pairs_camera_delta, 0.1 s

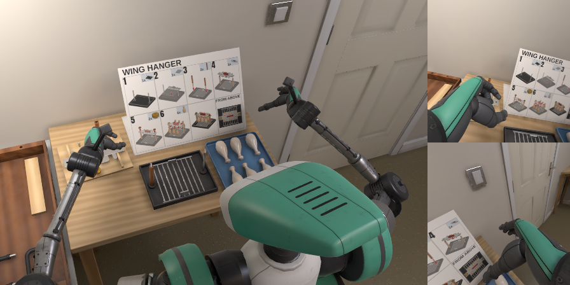R 189 -141 1405, -65 3 76, 61 -56 55, 96, tips 15 -12 123, 21 106 124, 4 106 125, -13 107 122, -28 104 102. L -287 -7 1283, 51 6 86, 67 60 -44, 15, tips 15 -26 124, 15 -68 125, 6 -43 74, -10 -40 66, -21 -39 59. Base. Camera 1166, 8 -65 -76

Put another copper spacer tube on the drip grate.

R: position x=+0 y=+0 z=+0 index index_x=+0 index_y=+0 index_z=+0 ring ring_x=+0 ring_y=+0 ring_z=+0 | L: position x=-35 y=-33 z=+31 rotation rx=+0.7 ry=-2.4 rz=-2.5 grip=+1 thumb thumb_x=+0 thumb_y=+0 thumb_z=+0 index index_x=+0 index_y=+0 index_z=+0 middle middle_x=+0 middle_y=+0 middle_z=+0 ring ring_x=+0 ring_y=+0 ring_z=-1 little little_x=+0 little_y=+0 little_z=+0 | base forward=+0 left=+0 turn_left=+0.0
